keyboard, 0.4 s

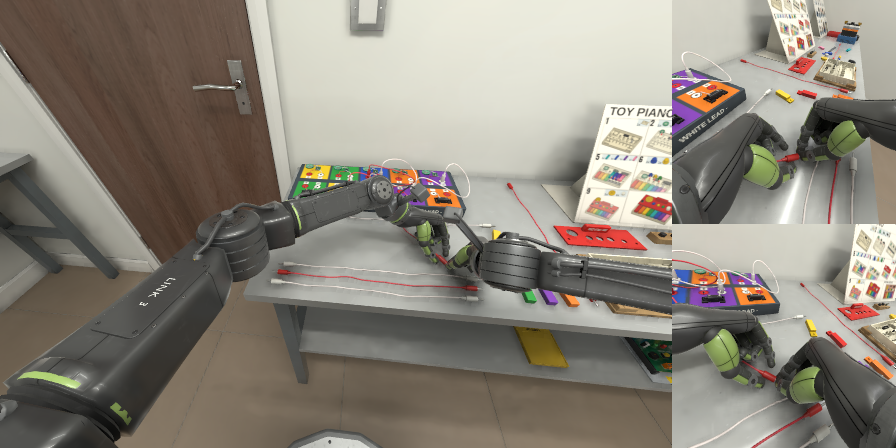R 262 452 365, -26 92 31, 75 -1 66, 0, tips 15 43 123, 17 53 126, 6 44 68, -10 41 61, -21 40 55. L 242 452 392, 37 76 -53, -80 -3 -60, 11, tips 15 -29 124, 15 -67 126, 6 -44 74, -10 -40 66, -22 -39 60. Base. Head 6 42. Camera 466, 0 67 74, 100 0 0

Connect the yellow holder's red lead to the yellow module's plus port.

R> thumb 0 1 1 L> x7 thumb 0 -4 -1 index 0 8 -1
